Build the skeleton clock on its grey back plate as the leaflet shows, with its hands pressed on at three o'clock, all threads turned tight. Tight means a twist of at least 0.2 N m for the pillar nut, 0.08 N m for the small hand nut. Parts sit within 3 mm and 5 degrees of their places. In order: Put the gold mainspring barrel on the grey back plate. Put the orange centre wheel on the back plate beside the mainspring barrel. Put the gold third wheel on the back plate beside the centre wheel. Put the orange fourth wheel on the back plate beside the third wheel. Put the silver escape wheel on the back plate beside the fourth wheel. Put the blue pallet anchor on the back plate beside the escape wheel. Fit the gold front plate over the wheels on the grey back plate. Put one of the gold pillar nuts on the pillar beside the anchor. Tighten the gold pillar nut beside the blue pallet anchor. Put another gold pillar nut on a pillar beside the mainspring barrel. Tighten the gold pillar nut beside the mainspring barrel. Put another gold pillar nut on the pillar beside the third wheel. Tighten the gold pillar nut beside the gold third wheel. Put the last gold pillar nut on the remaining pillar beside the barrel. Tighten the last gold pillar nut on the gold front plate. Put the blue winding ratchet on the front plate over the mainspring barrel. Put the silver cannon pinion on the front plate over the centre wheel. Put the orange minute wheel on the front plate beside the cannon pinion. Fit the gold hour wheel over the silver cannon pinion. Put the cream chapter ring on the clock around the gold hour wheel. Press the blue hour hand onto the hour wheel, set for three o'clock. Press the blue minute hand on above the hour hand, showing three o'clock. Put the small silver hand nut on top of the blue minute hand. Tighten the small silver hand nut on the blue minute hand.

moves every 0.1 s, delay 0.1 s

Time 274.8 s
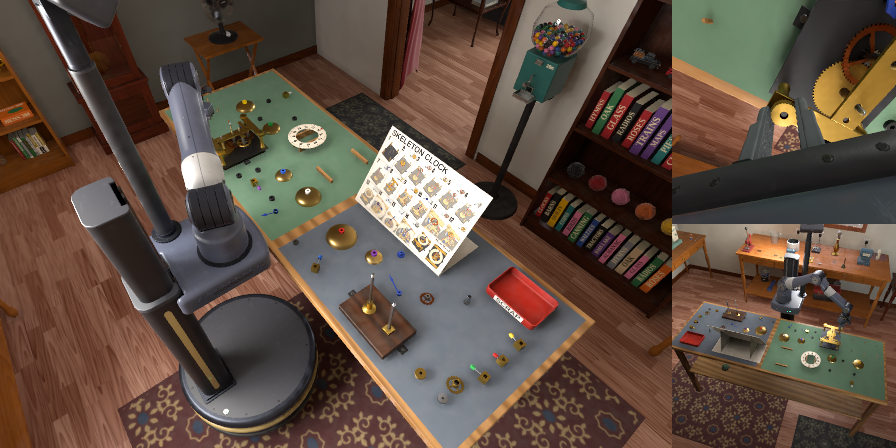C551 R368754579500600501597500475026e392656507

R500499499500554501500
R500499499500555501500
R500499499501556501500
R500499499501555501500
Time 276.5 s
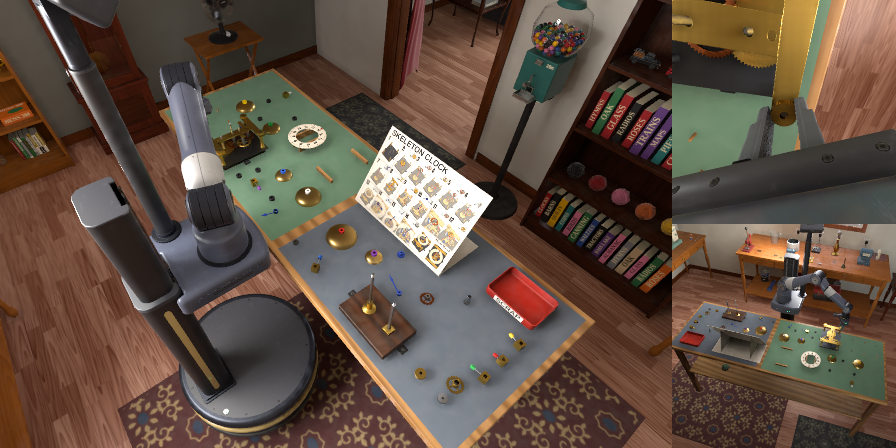C551 R368754578500600500453500412026e392656507

R499498499501455500509
R500499499500446500500
R501502499499446500500
R501502499500445499500
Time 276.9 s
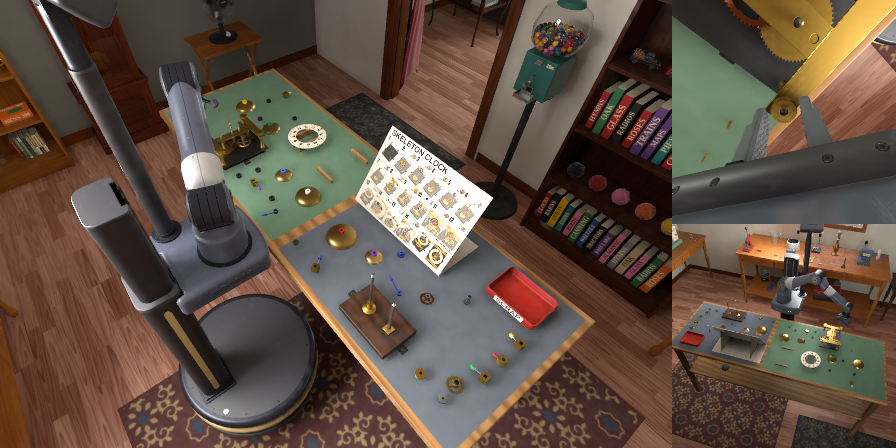C551 R367753579499600501514501401035e392655506

R501501499500445499500
R500500499500446500500
R501500499500445500500
R501500499500445500500
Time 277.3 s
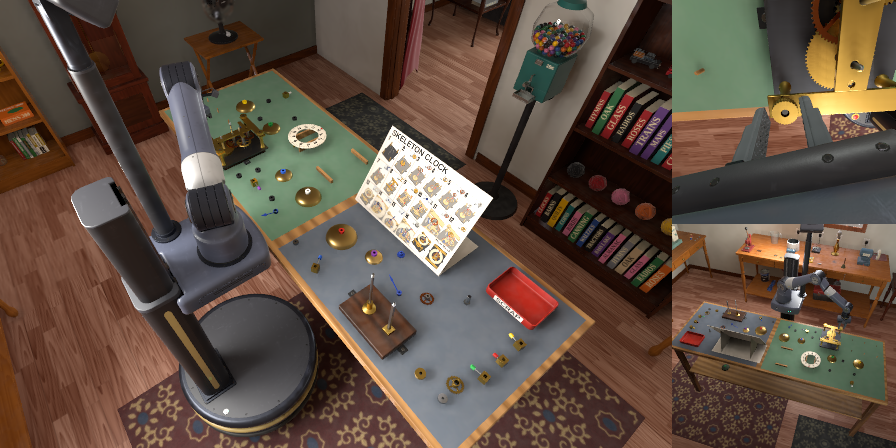C551 R367753579499600501582501442035e392656507

R500501499500445500500
R500501499500445500500
R501500499501445500500
R501500499501446500500
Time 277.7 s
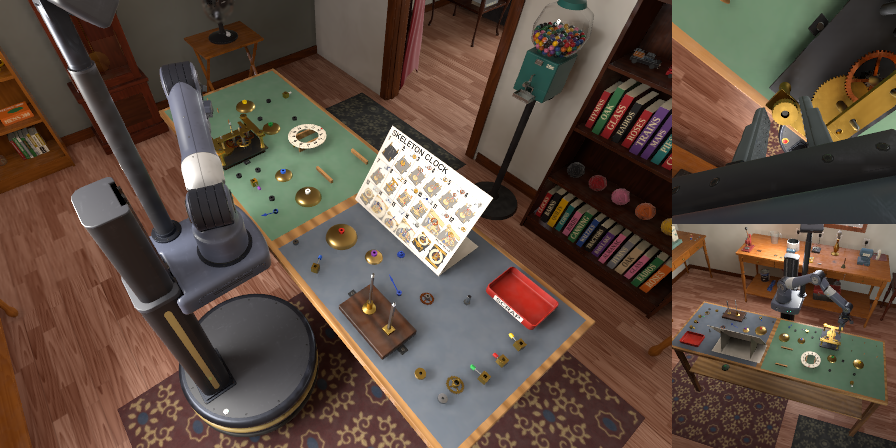C551 R368753579499600501598501521035e392656507

R500500499500446499500
R500501499500446499500
R500501499500445500500
R501500499500445500500
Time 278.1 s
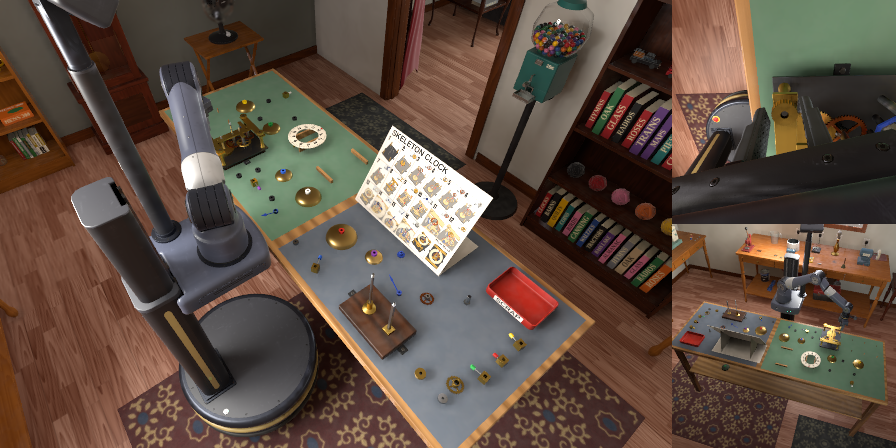C551 R367753579499600501553500585035e392656507

R501500499501445499500
R501501499501445499500
R500501499500445500500
R500500499500446500500
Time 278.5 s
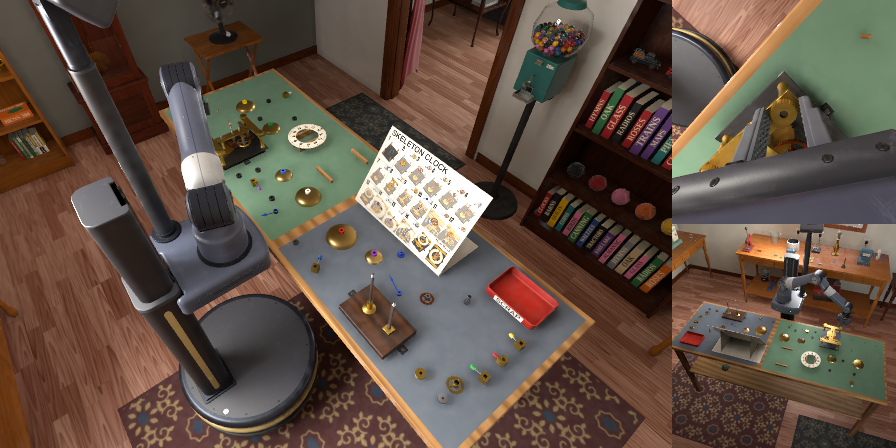C551 R368754579500600501474499597035e392655507

R500500499500445500500
R500500499500445500500
R501501499500446500500
R501500499501445500500
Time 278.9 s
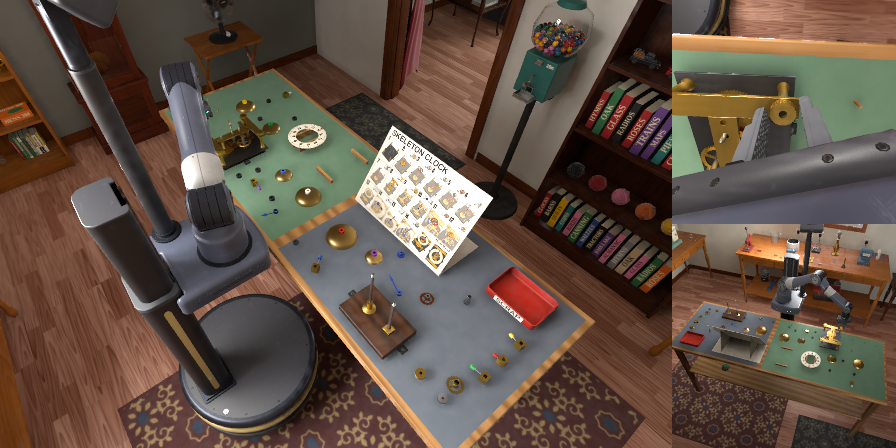C551 R367753579499600500412499548035e392656507

R501500499501452500481
R500500499500490500500
R500501499500531500500
R500501499500552500500
